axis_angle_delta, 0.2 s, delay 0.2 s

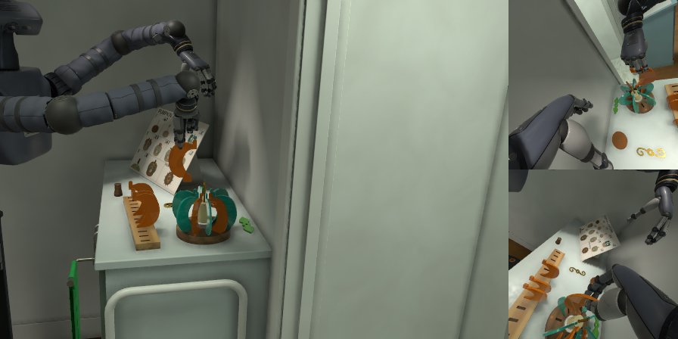R 603 -41 1242, -2 6 -100, -26 96 6, 1, tips 15 38 124, 24 54 126, 7 55 125, -10 43 56, -22 42 51. L 580 221 1362, 1 0 -100, -87 50 -1, 96, tips 15 12 123, 21 -106 124, 4 -106 125, -13 -107 122, -28 -104 102. Base. Camera 961 -1422 1592, -9 95 -28, 99 11 5

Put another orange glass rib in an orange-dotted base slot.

right position: 0.3 0.1 -1.5; rotation: -0.07 -0.02 1.00 6.4; gripper: 0.0; thumb: 0.3 1.2 -0.4; index: -0.2 -0.7 -0.3; middle: -0.1 -0.6 -0.3; ring: 0.0 0.0 0.0; little: 0.0 0.0 0.0
left position: -0.1 0.0 0.0; thumb: 0.0 0.0 0.0; ring: 0.0 0.0 0.0
base: 0.0 0.0 0.0
